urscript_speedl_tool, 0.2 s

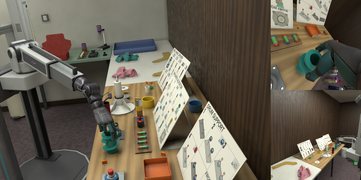R -198 695 1209, 0 100 0, 51 0 -86, 91, tips 15 -6 122, 24 100 120, 6 101 123, -9 31 78, -18 32 70. Base. Camera 1555, -4 37 93, 99 10 0

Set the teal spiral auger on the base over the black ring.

speedl(in_tool([0.000, 0.000, 0.000, 0.00, 0.00, 0.00]), a=5)
rq_move(25)
set_thumb([-0.001, 0.017, 0.000])
set_index([0.000, -0.022, 0.005])
set_middle([-0.002, -0.018, 0.000])
set_ring([0.000, 0.000, 0.000])
set_little([0.000, 0.000, 0.000])
set_base([0.000, 0.000, 0.00])
